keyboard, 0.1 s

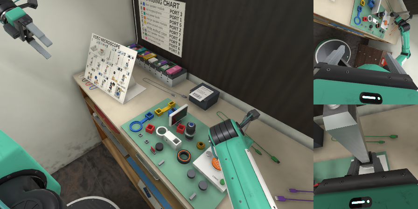R 292 530 378, 54 71 46, 65 0 -76, 32. L -384 245 552, 61 76 -22, 57 -62 -54, 110. Camera 651, -2 68 73, 100 3 0

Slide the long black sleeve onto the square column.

R> f1 x31
